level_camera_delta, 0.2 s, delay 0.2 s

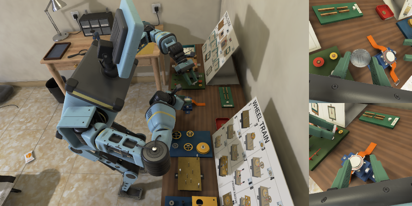R 65 811 798, 64 58 51, 62 2 -79, 40. L 119 811 940, 40 67 -63, -72 -20 -67, 42. Base. Camera 1747, -9 71 70, 99 13 0

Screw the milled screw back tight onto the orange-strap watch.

R481481419499477500500 L487488464499441557490 B500500500
